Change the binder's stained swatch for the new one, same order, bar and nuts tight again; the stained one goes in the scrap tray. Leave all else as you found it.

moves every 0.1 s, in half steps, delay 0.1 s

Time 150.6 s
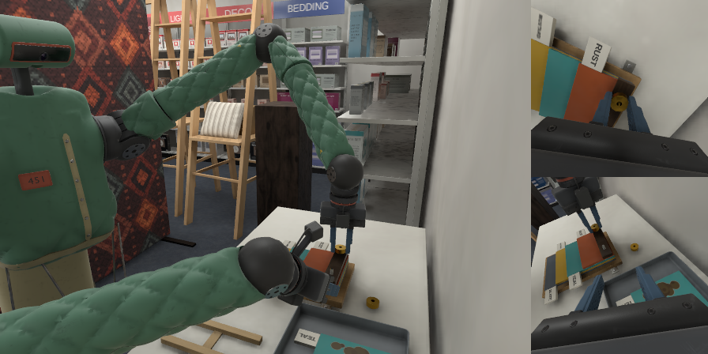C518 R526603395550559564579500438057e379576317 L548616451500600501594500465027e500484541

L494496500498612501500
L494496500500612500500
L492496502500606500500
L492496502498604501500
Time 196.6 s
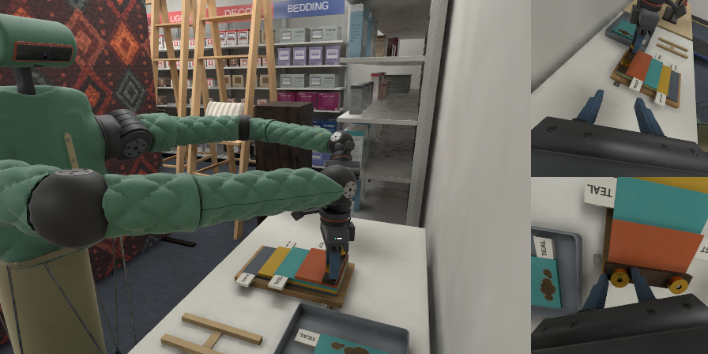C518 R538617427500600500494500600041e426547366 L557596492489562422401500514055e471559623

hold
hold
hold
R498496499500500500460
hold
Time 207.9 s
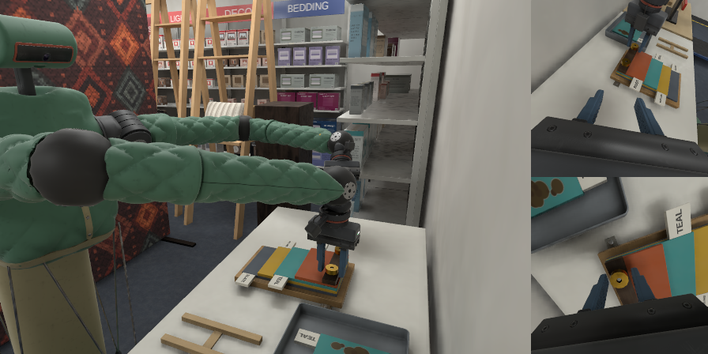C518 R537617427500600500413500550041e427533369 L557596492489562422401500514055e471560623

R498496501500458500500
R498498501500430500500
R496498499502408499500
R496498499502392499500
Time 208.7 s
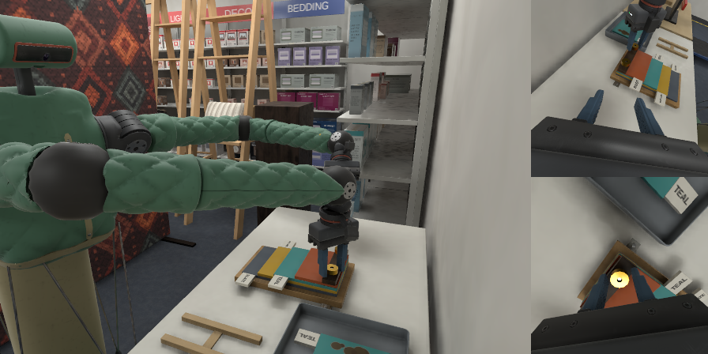C518 R538617427500600500422500438041e427539368 L557596492489562422401500514055e471560623

R496496501500388500500
R496496501500390500500
R498496501500388500500
R498496499500390500500
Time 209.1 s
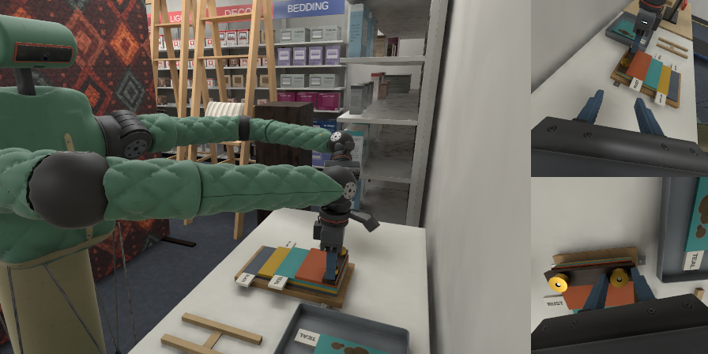C518 R537617427500600500492500400041e427541367 L557596492489562422401500514055e471560623

R496498499500388500500
R496498499502390499500
R496496501502390499500e510516518
R498496501500388500500
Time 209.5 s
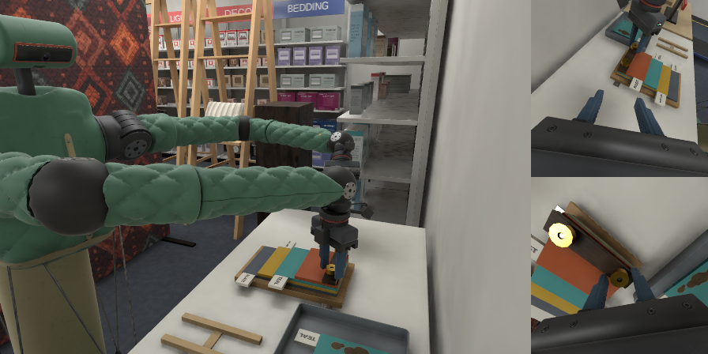C518 R537617427500600500568501427041e426543366 L557596492489562422401500514055e471560623

R496494501499390498500
R496496501500388500500
R498496499500388500500
R498498499500388500500
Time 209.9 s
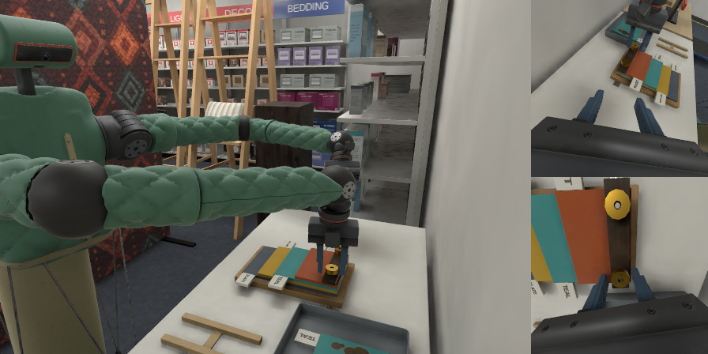C518 R537617428500600500600500500041e426544366 L557596492489562422401500514055e471560623

R496496499500390500500
R496496499500390500500
R498496499500388500500
R498496499500388500500
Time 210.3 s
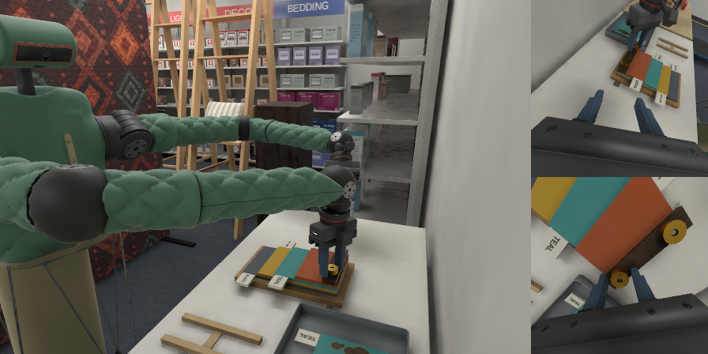C518 R537617427500600500568500573041e426546366 L557596492489562422401500514055e471560623

R498496501500388500500
R496498499500406500500
R496496499500434500500
R498496499500462500500
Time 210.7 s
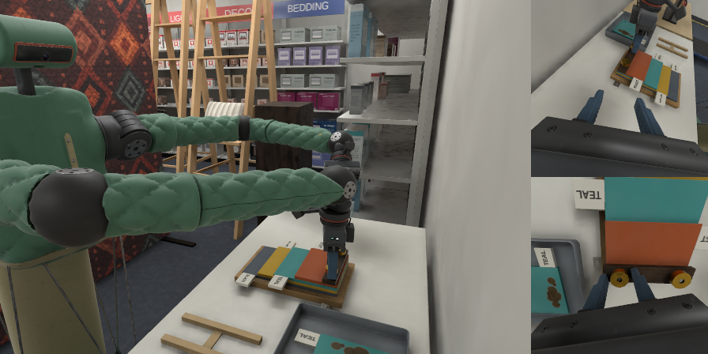C518 R537617427500600500502500600041e426547366 L557596492489562422401500514055e471560623

R498496501
R496496501500498500500
hold
R498496499500500500460
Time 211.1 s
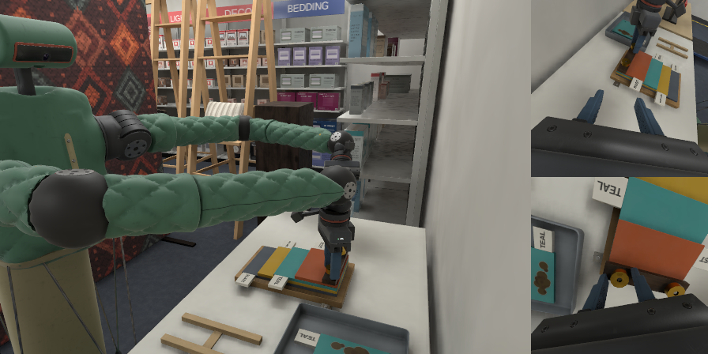C518 R537617427500600500490500600041e426547366 L557596492489562422401500514055e471560623

hold
hold
hold
hold
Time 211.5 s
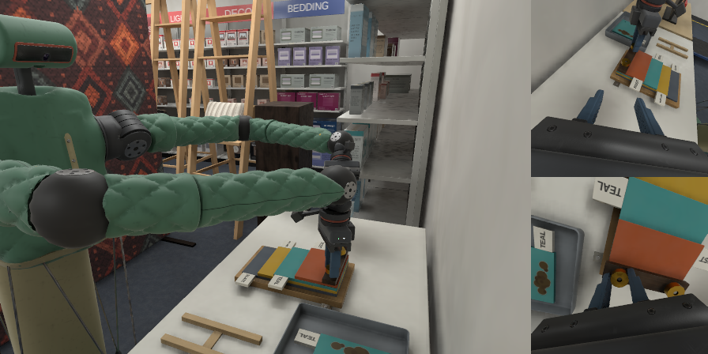C518 R537617427500600500490500600029e426547366 L557596492489562422401500514055e471560623

hold
R496496499500528500500
R496496499500558500500
R496496499500582500500
R496496499500600500500
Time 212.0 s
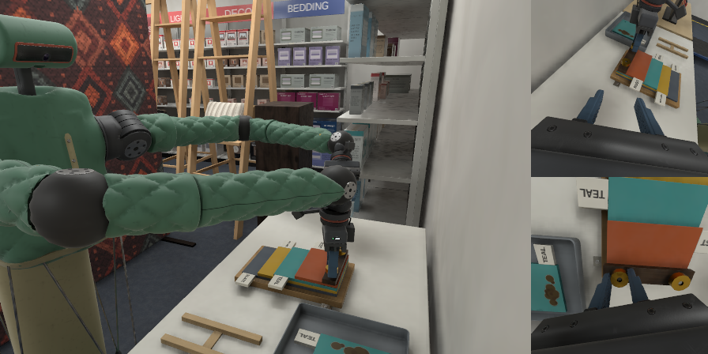C518 R537617427500600500527500596029e426547366 L557596492489562422401500514055e471560623

R496496499500610500500
R496496499500612500500
R496496499500608500500e511498522
R496496499500612500500
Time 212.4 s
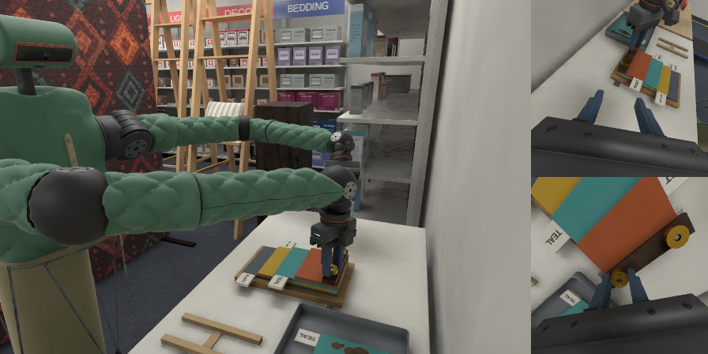C518 R538617427500600500588500548029e426545366 L557596492489562422401500514055e471560623

R496496499500612500500
R496496499500610500500
R496496499500610500500
R496496499500610500500
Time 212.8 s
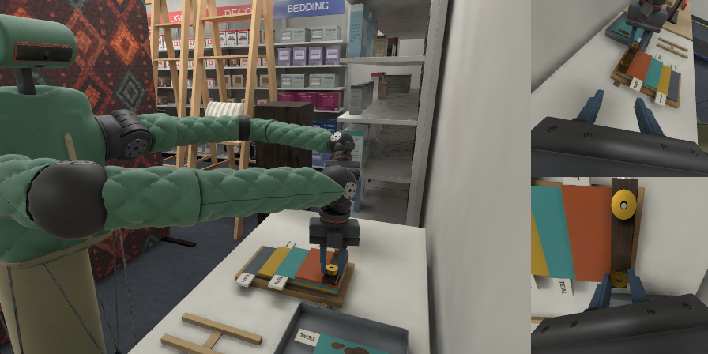C518 R538617427500600500595500469029e426544366 L557596492489562422401500514055e471559623

R496496499500612500500
R496496499500610500500
R496496499500610500500
R496496499500610500500
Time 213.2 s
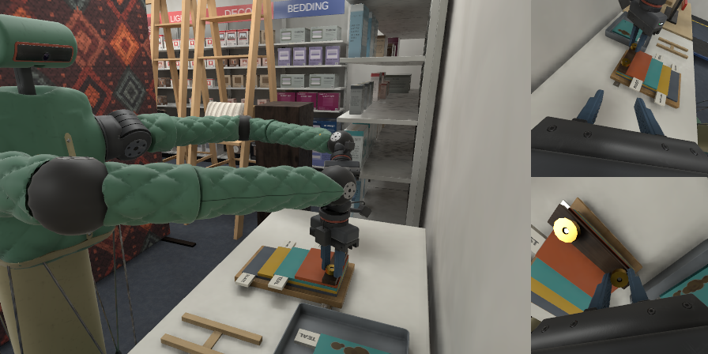C518 R538617427500600500541500409029e426542366 L557596492489562422401500514055e471559623

R496496501500610500500
R496496501501610502500
R496496501501592502500
R496496499500578500500
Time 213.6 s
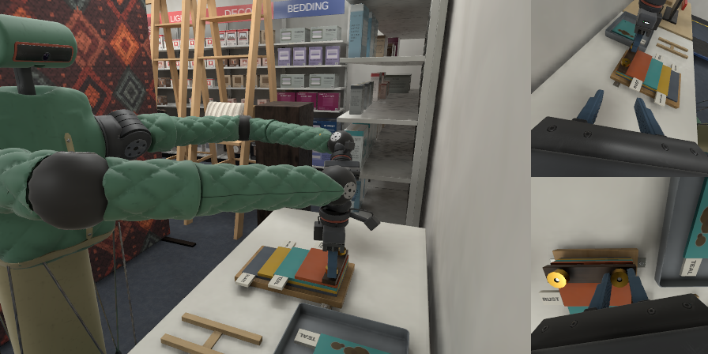C518 R538617427500600500467500406029e427540367 L557596492489562422401500514055e471559623

R496496499500574500500
R496496499500570500500
R496496501500572500500
R496496501500572500500e512498526
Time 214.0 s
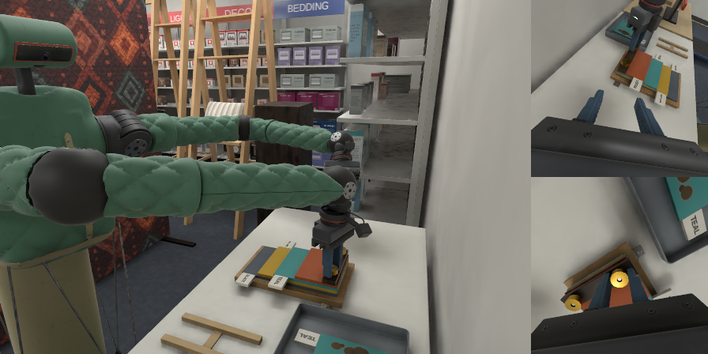C518 R538617427500600500423500436029e427539367 L557596492489562422401500514055e471559623

R496496501500572500500
R496496501500570500500
R496496499500558500500
R498496499500544500500
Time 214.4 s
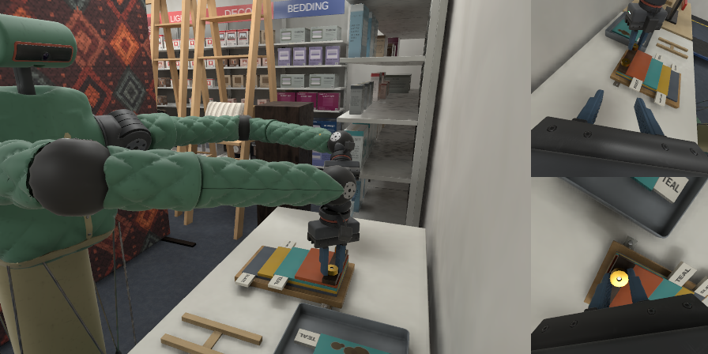C518 R537617428500600500402500479027e427536368 L557596492489562422401500514055e471559623

R497496497500524500500
hold
R498496499500504500500
hold
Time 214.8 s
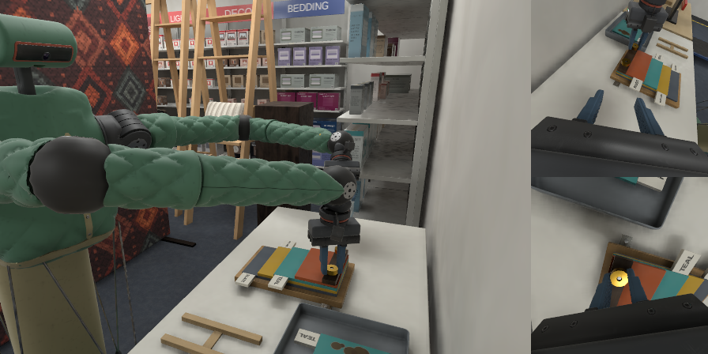C518 R538617428500600500401500489027e427536369 L557596492489562422401500514055e471559623

R498496499500508500500
R497496497500530500500
R497496497500552500500
R497496497500556500500
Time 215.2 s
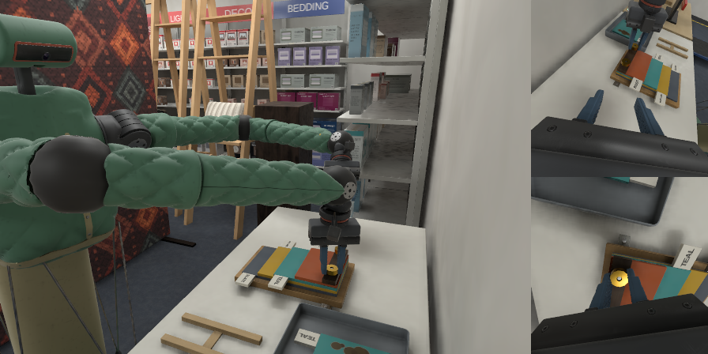C518 R538617428500600500400500508027e427535369 L557596492489562422401500514055e471559623

R495496497500546500500
R496496499500528500500
R496496499498514501500
hold
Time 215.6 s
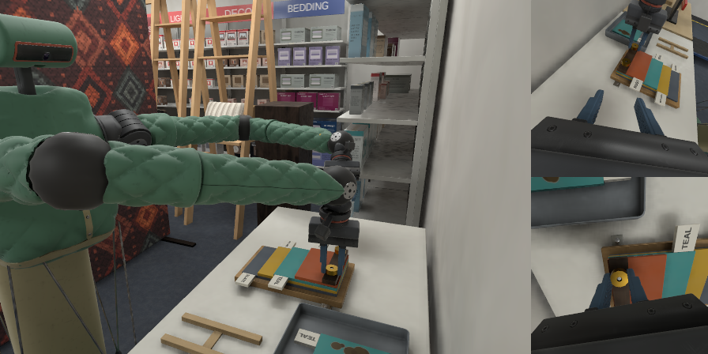C518 R538617427500600500404500526027e427534369 L557596492489562422401500514055e471559623

hold
R496496499500534500500
R496496499500558500500
R496496499500562500500
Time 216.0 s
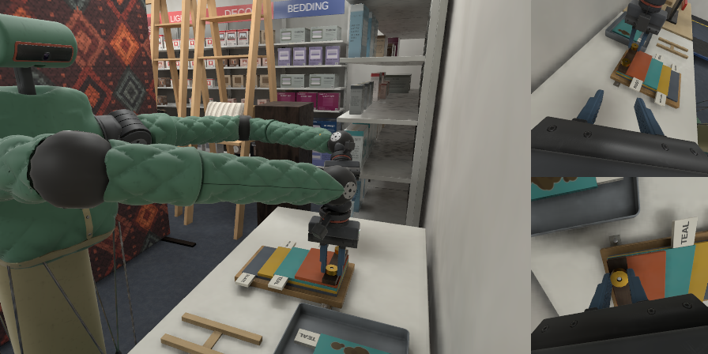C518 R538617427500600500410500544029e427533369 L557596492489562422401500514055e471559623

R496496499500550500500
R496496499500528500500
R496496501500512500500
hold
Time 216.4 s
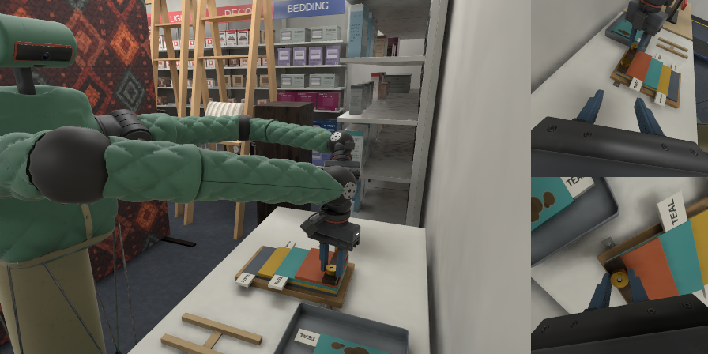C518 R537617427500600500422500563029e427532369 L557596492489562422401500514055e471559623

hold
R496496501500502500517
hold
hold
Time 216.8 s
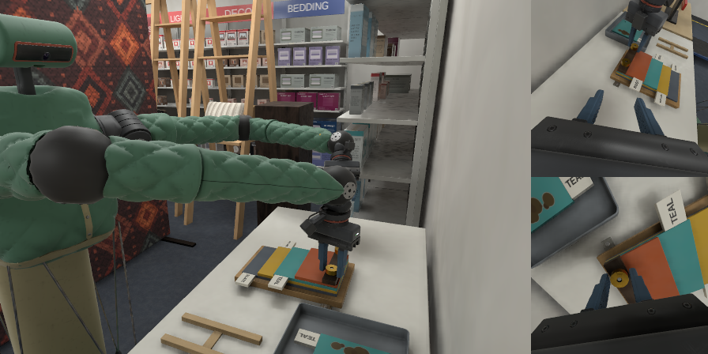C518 R537617427500600500422500563046e427532370 L557596492489562422401500514055e471559623

hold
R498490499
R498480499
R495462497501496498508
R493442496503486497500
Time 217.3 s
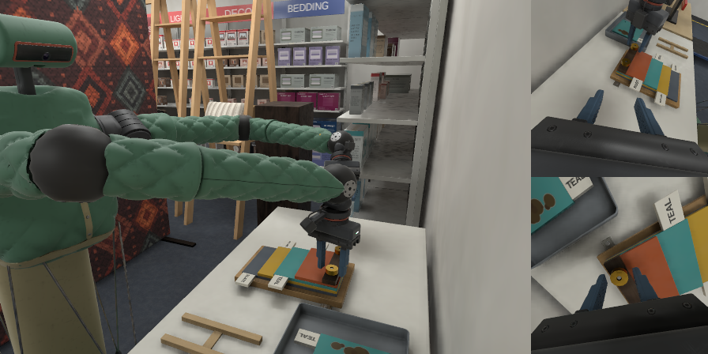C518 R537615427500600500422500563046e426530369 L557596492489562422401500514055e471559623

R491438490508466493505
R487452485512440486500
R482470482515424481500
R482482480512420478500
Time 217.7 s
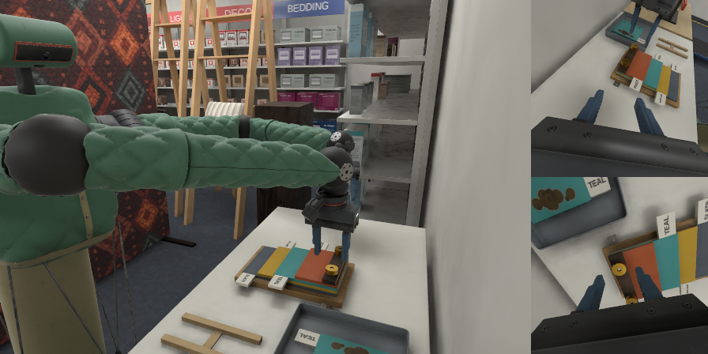C518 R536604425506600507407503535055e420528358 L557596492489562422401500514055e471559623

R482486480511420474500
R481488485508422472500
R482488482507422469500
R482488482504422465500
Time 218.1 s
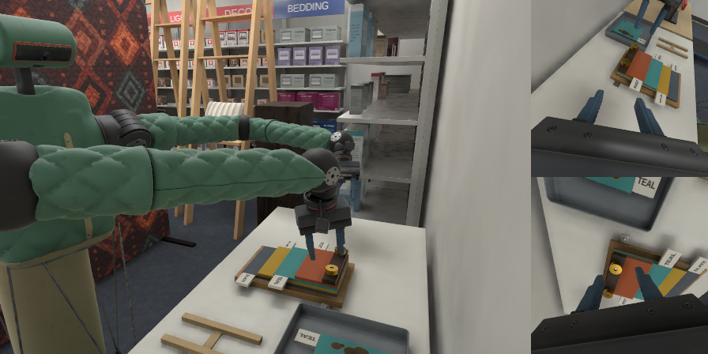C518 R532602421517596521405522478055e412535344 L557596492489562422401500514055e471559623

R482486480501422462500
R480486483501426460500
R480488481500426458500
R481488479497428455500
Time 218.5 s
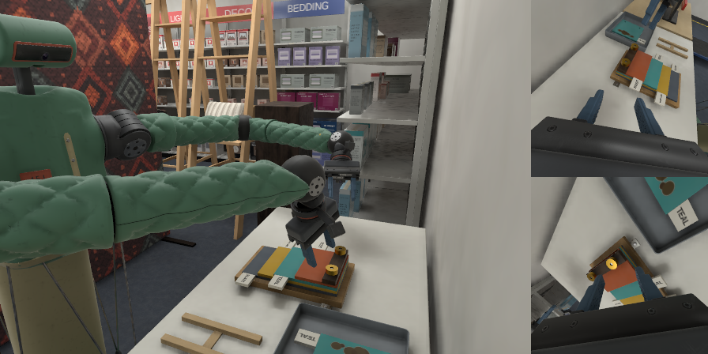C518 R529599417528590535441544432055e402545333 L557596492489562422401500514055e471559623

R482486480494430452500
R482484480491430448500
R482486482491434448500
R480486481490436445500
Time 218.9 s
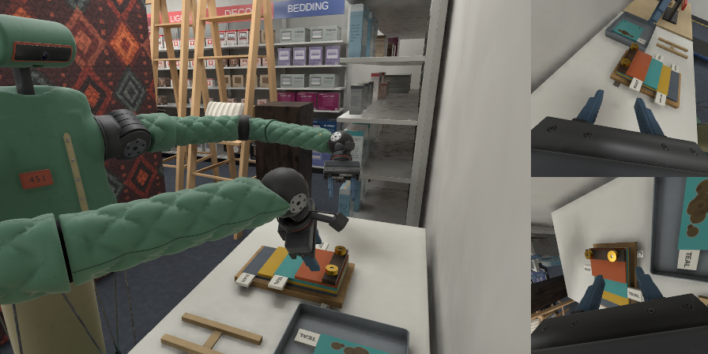C518 R525597413537580546500550413055e393556324 L557596492489562422401500514055e471559623

R480486481487440443500
R482486480487442441500
R482486482484444440500
R482486482485450442500
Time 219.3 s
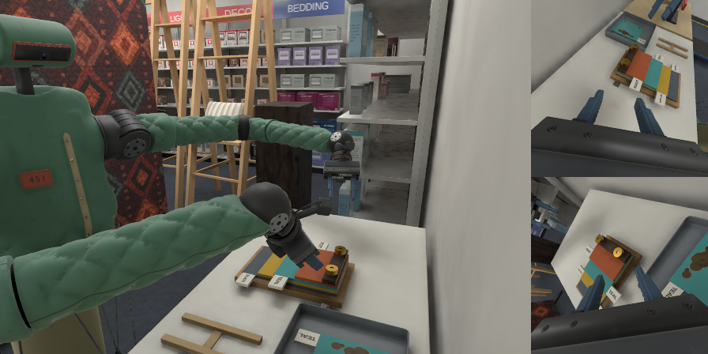C518 R522595409545568557555529422055e383569319 L557596492489562422401500514055e471559623

R483486486488462452500
R488492489490476467500
R494494495494486481500
hold
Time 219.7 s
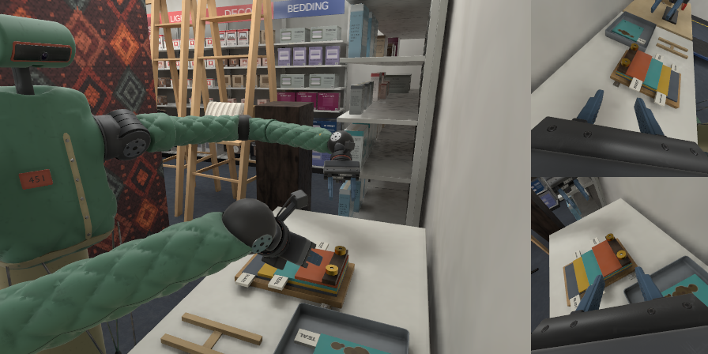C518 R519593406550560563578501437055e378577317 L556596492489562422401500514055e471559623

R498496499
R496496499
hold
hold
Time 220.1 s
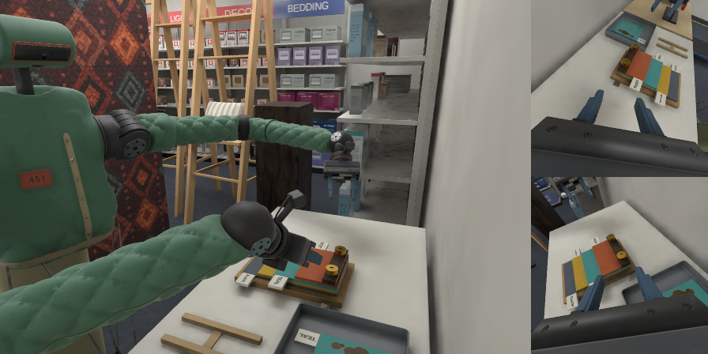C518 R519593406550559563578500438055e378577317 L557596492489562422401500514055e471559623

hold
hold
hold
hold
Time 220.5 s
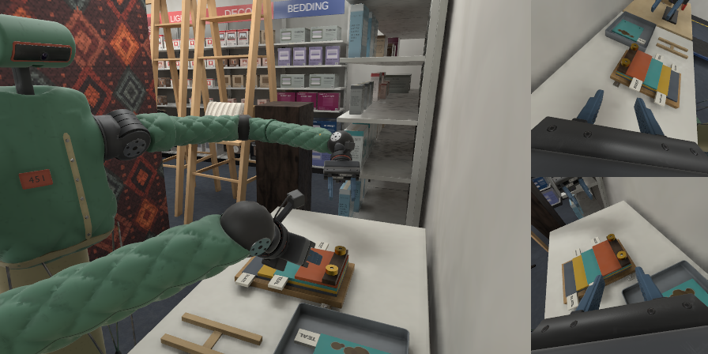C518 R519593406550559563578500438055e378577317 L557596492489562422401500514055e471559623

hold
hold
hold
hold
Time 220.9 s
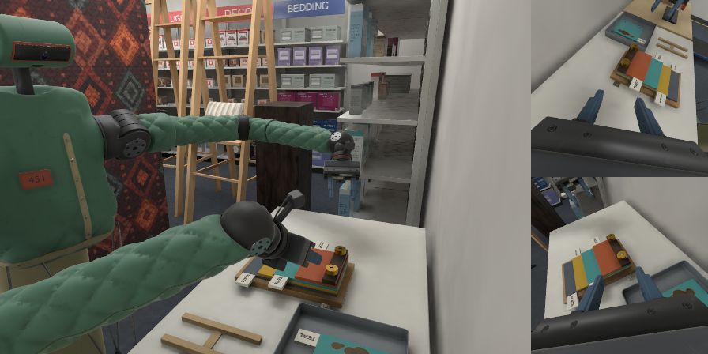C518 R519593406550559563578500438055e378577317 L557596492489562422401500514055e471559623

done
